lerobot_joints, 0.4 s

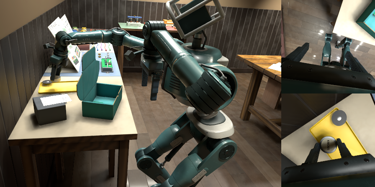R joints 103 34 -103 60 -89 79 -134, 647 -295 901, 26 -8 -96, -35 -94 -2, 51. L joints 120 52 -78 127 -53 105 -98, 283 180 1024, 0 0 -100, 0 -100 0, 110. Torso joints 260. Base. Camera 516 901 1360, -25 -87 -42, -97 24 7
{"right_j1.pos": 103.0, "right_j2.pos": 34.0, "right_j3.pos": -102.5, "right_j4.pos": 59.9, "right_j5.pos": -88.8, "right_j6.pos": 79.1, "right_j7.pos": -133.5, "right_grip.pos": 46, "left_j1.pos": 119.7, "left_j2.pos": 52.0, "left_j3.pos": -78.3, "left_j4.pos": 126.8, "left_j5.pos": -53.1, "left_j6.pos": 105.3, "left_j7.pos": -98.1, "left_grip.pos": 100, "t1.pos": 260.3, "forward.pos": 0.0, "left.pos": 0.0, "turn_left.pos": 0.0}

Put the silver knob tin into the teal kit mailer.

{"right_j1.pos": 113.1, "right_j2.pos": 47.8, "right_j3.pos": -100.7, "right_j4.pos": 85.0, "right_j5.pos": -89.0, "right_j6.pos": 87.0, "right_j7.pos": -123.0, "right_grip.pos": 37, "left_j1.pos": 119.7, "left_j2.pos": 52.0, "left_j3.pos": -78.3, "left_j4.pos": 126.8, "left_j5.pos": -53.1, "left_j6.pos": 105.3, "left_j7.pos": -98.1, "left_grip.pos": 100, "t1.pos": 260.3, "forward.pos": -0.2, "left.pos": 0.3, "turn_left.pos": 0.0}
